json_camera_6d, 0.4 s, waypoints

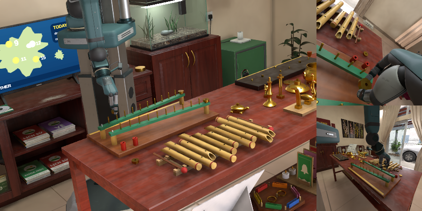R -176 18 1779, 10 93 36, 30 32 -90, 11, tips 16 29 124, 15 67 125, 6 45 63. Base. Camera 1551, -10 -93 -36
{"arm": {"position": [-0.176, 0.018, 1.779], "rotation": [0.948, -0.202, 0.246, 0.301, 0.316, -0.900], "gripper": 0.011, "thumb": [0.016, 0.029, 0.124], "index": [0.015, 0.067, 0.125], "middle": [0.006, 0.045, 0.063]}, "base": [0.000, 0.000, 0.000]}

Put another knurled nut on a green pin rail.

{"arm": {"position": [-0.231, 0.035, 1.776], "rotation": [0.978, -0.157, 0.140, 0.186, 0.333, -0.924], "gripper": 0.000, "thumb": [0.015, 0.038, 0.122], "index": [0.016, 0.056, 0.122], "middle": [0.006, 0.045, 0.063]}, "base": [0.000, 0.000, 0.000]}
